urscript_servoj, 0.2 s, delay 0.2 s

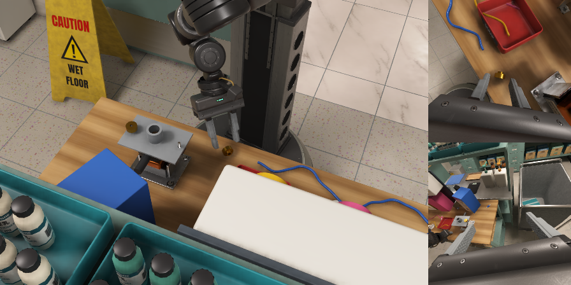R joints 20 106 12 138 -50 6 -52, 442 -373 428, 74 34 -58, 42 -91 -1, 110. L joints 98 -14 -136 121 -75 -14 98, 398 158 37, 29 41 -86, 82 -57 0, 42. Torso joints 800. Camera 1029 536 972, -51 -33 -79, -54 84 -1
servoj([0.3456, 1.8444, 0.2102, 2.4150, -0.8761, 0.1047, -0.8996]) # right
rq_move(0) # right
servoj([1.7061, -0.2358, -2.3803, 2.1148, -1.3040, -0.2380, 1.7080]) # left
rq_move(158) # left
set_torso([0.800])

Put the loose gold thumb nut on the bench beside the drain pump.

servoj([0.3515, 1.8398, 0.2068, 2.4154, -0.8804, 0.1052, -0.9016]) # right
servoj([1.6619, -0.2171, -2.4150, 2.0680, -1.2917, -0.2738, 1.6772]) # left
